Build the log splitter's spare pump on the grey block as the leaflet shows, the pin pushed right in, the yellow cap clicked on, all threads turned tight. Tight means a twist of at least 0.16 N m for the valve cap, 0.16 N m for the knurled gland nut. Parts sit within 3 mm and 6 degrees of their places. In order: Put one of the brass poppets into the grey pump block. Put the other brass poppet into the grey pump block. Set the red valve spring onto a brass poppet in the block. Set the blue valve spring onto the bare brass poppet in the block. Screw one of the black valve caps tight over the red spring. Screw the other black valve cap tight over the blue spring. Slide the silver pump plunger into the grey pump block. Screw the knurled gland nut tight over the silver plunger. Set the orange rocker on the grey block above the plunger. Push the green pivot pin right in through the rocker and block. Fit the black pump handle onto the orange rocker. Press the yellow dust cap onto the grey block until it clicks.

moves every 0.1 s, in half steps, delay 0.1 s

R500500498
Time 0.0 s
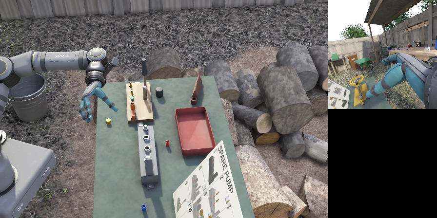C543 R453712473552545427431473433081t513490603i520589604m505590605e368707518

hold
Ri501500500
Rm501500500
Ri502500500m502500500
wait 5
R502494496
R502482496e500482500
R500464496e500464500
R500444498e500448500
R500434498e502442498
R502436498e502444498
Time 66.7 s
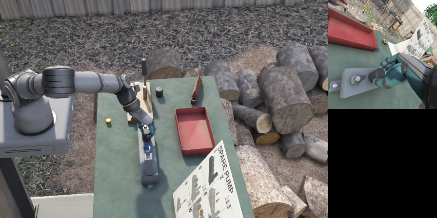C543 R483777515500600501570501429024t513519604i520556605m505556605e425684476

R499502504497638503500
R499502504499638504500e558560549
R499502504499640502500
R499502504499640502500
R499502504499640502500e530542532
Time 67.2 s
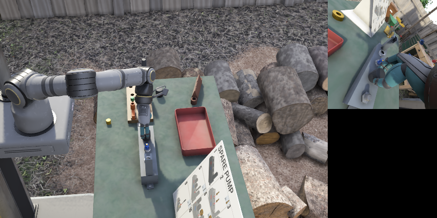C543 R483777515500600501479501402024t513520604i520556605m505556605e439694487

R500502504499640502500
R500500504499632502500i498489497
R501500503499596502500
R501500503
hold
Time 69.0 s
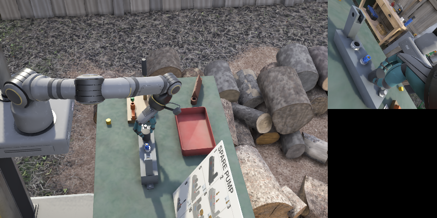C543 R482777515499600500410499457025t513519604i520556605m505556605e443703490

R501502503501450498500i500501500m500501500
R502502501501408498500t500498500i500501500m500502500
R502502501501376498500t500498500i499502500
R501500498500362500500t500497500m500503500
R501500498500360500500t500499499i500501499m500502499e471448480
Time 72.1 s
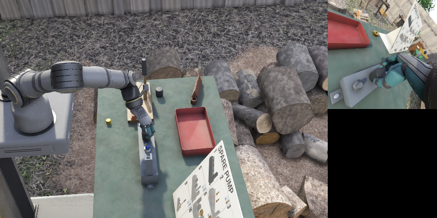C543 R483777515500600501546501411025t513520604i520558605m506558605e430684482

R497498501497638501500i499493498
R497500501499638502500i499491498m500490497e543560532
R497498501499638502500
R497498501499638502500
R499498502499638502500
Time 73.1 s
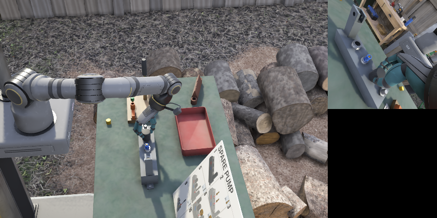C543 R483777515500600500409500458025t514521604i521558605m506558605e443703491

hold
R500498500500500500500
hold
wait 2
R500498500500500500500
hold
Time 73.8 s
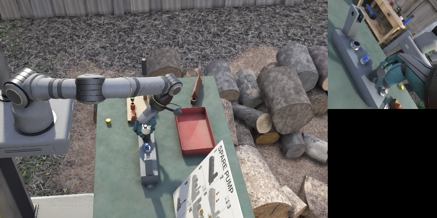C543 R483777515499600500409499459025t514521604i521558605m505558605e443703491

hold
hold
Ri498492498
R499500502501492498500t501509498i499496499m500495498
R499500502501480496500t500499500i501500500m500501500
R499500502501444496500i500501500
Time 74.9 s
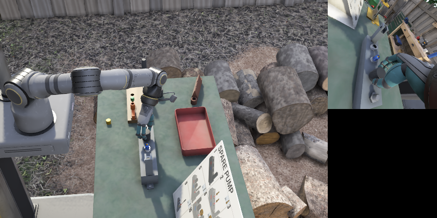C543 R483777515501600500460501408032t514518604i521562606m506562605e441696491

R498498499500360500500t499499500i499500500
R498498499500360500500e444442456
R498500499500360500500
R500500500501358498500
R500500500501360498500e420456442
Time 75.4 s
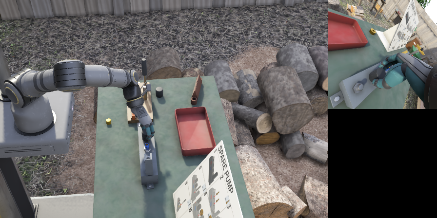C543 R483777515500600500548500412033t513517604i520562606m506563605e432685484

R498498499503366499500
R498498499500404500500
hold
R500500500500482500500
hold
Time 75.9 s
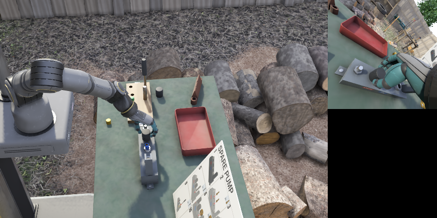C543 R482777515500600499597500476033t513517604i520562606m506563605e418677476

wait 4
R503498499
hold
hold
hold
Rt500503500i500496500m500497500
R503500499500502500500t500505500i500494500m500495500
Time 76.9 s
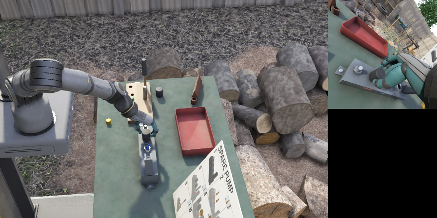C543 R482777515500600500597500477033t513517604i520562606m506563605e418677475

R503500499500504500500t500505500i500494500m500495500
R500500500500506500500t500501500i500499500m500499500
R500500500500510500500t501508498i499497499m500497499
R500500500500520500500t501516496i499494498m499494498e513508501
R501500498500556500500t502519494i499491497m499492496
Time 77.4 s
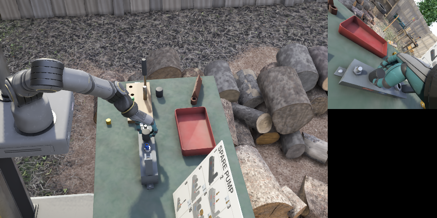C543 R482777515500600500597500474027t513519605i520558606m506559606e419677476

R503500499500594500500t502518495
R501500498499622502500t502519495i499490498m500491497e572538546
R500500500499634502500
R500500500499638502500i498492498m500492498
R499500502497638501500t503520494e564558550
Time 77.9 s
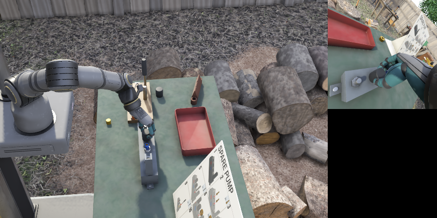C543 R483777515500600501563501422024t512520604i521556605m505558605e429683482

R497500501497638501500
R497500501499638502500
R499498502499638502500
R499498502499638502500t504519495i499490497
R499498502499638502500e523554507
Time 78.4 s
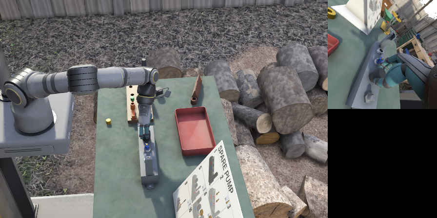C543 R483777515501600501469501405024t512521604i520557605m505558605e440694490

R499498502499630502500
R501498503499594502500
Rt501517495i498489497
R499498502500518500500
hold
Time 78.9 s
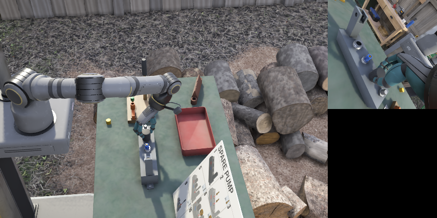C543 R483777515500600500410500456024t514521604i521558606m505558605e443703491

hold
hold
R500500500500500500500
hold
hold
hold
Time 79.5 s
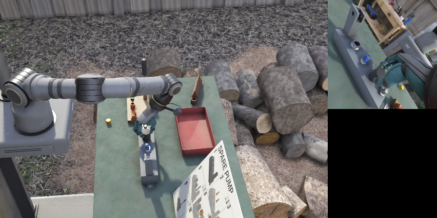C543 R483777515499600500409499459024t514521604i521558605m505558605e443703491

R499498502501494498500t500510497i499493498m500494498
R499500502501482498500t500502500i500499500m500499500
R499500502501444498500t500499500i500501500m500501500
R500500500501404498500t500499500i500502500m500502500
R500500500501374498500t499498500i500502500m500502500
R501500498501362498500t499498500i500502500m500503500
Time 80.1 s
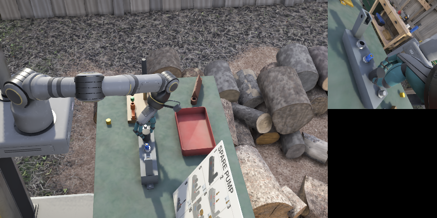C543 R482778515500600500421500438028t514519605i521560606m505560606e443701492

R501498498500358500500t499497500i500502500e473448482
R501498498500358500500t500498500
R500498500500358500500t500499500i499501500
R498498499500360500500t499500500m500499500e444442456
R498500499500360500500
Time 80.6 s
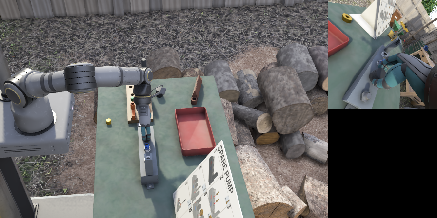C543 R483777515500600500510500400034t514517604i521563606m505563606e437689488

R498500499501360498500i500499500
R500500500501358498500e420454442
R498498499501366498500
R498498499500404500500
R498498499500448500500
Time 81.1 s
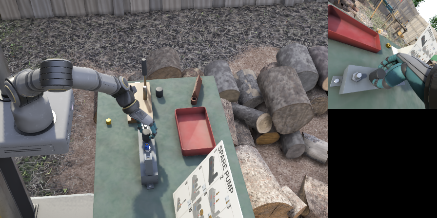C543 R483778515500600500590500455033t513517605i520562606m505562606e422679478

hold
hold
hold
hold
Rt500505500i500493500m500494500
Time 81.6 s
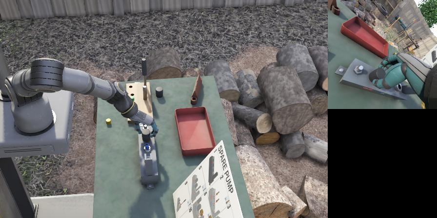C543 R482777515500600500597500477033t513517605i520562606m505562606e418677476

R503500499502502501500
R503500499502504501500t500505500
R501500498500506500500t500505499i499497499m500498499e504506495
R500500500500510500500t501513497i499495498m500496498
R500500500500520500500t502519494i498491497m500493496
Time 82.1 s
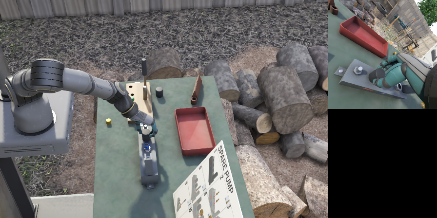C543 R483777515500600500597500475027t512519605i521557606m505558606e419677475

R500500500500556500500t502519494m500492496
R503500499500594500500t502520494i498489497m500491497e554524537
R500500500499622502500
R500498500497634501500e574548551
R500498500497638501500
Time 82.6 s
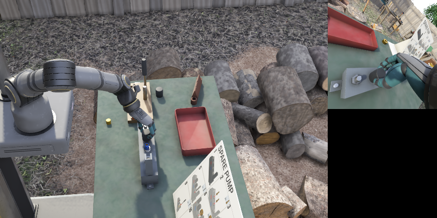C543 R483778515500600501570501429025t512520604i520556605m505557605e426681480

R500498500497638501500
R497500501499640502500
R497498501499640502500t504520494e546558536
R499498502499638502500
R499498502499638502500
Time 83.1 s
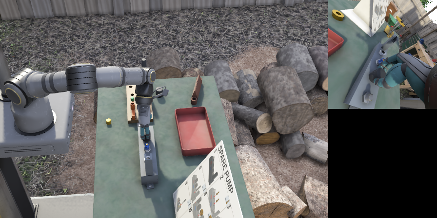C543 R483778515501600501478501402025t512520604i520557605m505558605e439692489

R499498502499638502500
R501498503499630502500
R501498503499594502500e506534491
hold
hold
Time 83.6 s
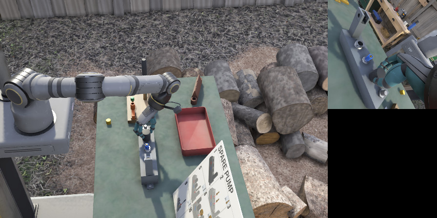C543 R483778515500600500411500454024t513521604i521558606m505558605e443702492

hold
hold
R500500500500500500500
hold
hold
hold
R500500500500500500500
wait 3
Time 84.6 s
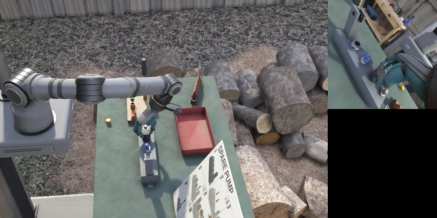C543 R483778515499600499409499458024t513521604i521558606m505558605e443703491

Rt501517495
R499498502501496498500t500508499i499495499m500496499
R501498503503486499500t500499500i500501500m500501500
R501498503503448499500
R502500501503406499500t500499500i500501500m500502500
R500500500501376498500t500498500i500501500m500502500
R501500498501364498500t500497500i500502500m500503500
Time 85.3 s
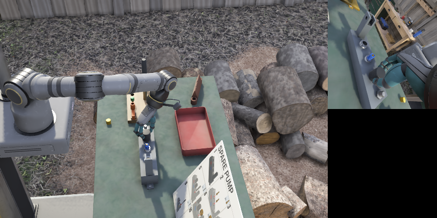C543 R483778515500600500428500431029t514519604i521560606m505560606e443701492

R501498498500360500500e471446480
R498498499500358500500
R498498499500358500500i500501500
R498500499500360500500t499500500i499500499e445442454
R498500499500360500500
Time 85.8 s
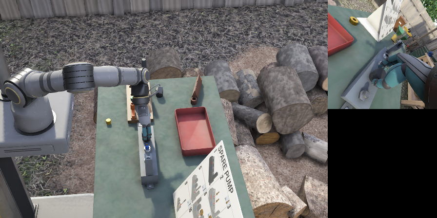C543 R483778515500600500520500402034t514517604i521562606m505563606e437689488

R500500500501360498500e426450442
R500498500501360498500
R498498499501366498500e419464444
R498498499500404500500
R498498499500448500500
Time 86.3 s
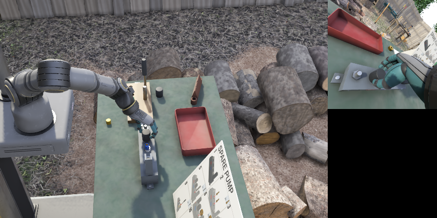C543 R483778515500600500593500463033t513517604i520562605m505563606e423679477

hold
R503500499502496501500
hold
hold
hold
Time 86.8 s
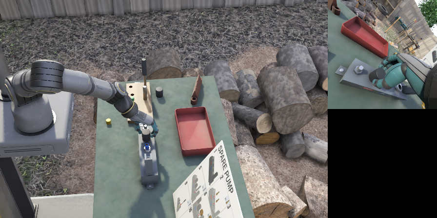C543 R482778515500600500597500477033t513517604i520562605m505563606e419678475

R501498498500502500500t500505500i500496500m500494499
hold
R501500498500504500500t500501500i500496500m500495500
R502500501500506500500t500499500i500496500m500501500
R500500500500510500500t500505499i500499500m500498499
R500500500500520500500t501513497i499497499m500495498
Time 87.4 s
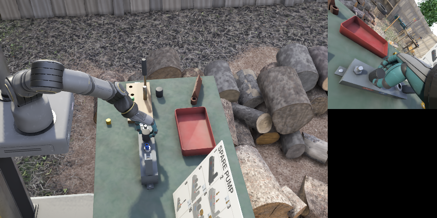C543 R483778515500600500597500475029t513517605i520558605m505559605e419678475

R500500500500556500500t502520495i499494498m500492497e532514517
R503500499500594500500i499493498m500491497
R501500498499622502500t502519495i499493498m500491497e572538546
R500500500497634501500
R500500500497638501500e572554553
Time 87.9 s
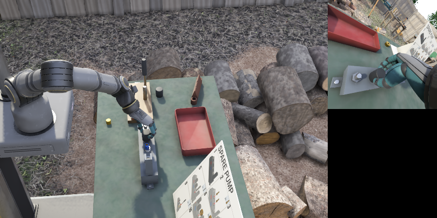C543 R483778515500600501577500436025t513520604i520557605m505558605e426681479

R500500500497638501500
R498500499499640502500
R499498502499640502500
R499498502499640502500e538560528
R499498502499638502500
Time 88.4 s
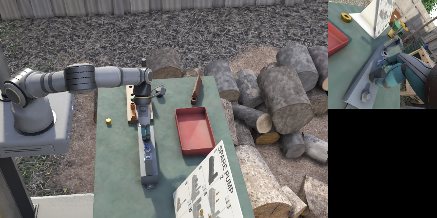C543 R483778515501600501488501401025t512520604i520557605m506558605e439692489

R499500502499636502500
R499498502499630502500
R499498502499592502500
R499498502499550502500
R499498502500518500500
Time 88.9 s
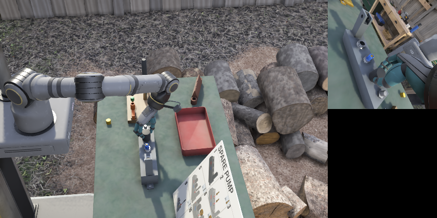C543 R483778515500600500413500450025t514521604i520558605m506559605e443702491

hold
hold
hold
R500500500500500500500
hold
Rt500517495i499491498m499490496
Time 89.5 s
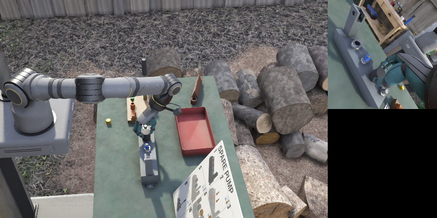C543 R483778515500600500409500458025t514521604i520558605m506559605e443703491

hold
R499498502500496500500t500510497i499495499m500494498
R499498502500492500500t500502500i500499500m500499500
R499500502501474498500t500499500i500501500m500501500
R499500502501434498500t500499500i500502500m500502500
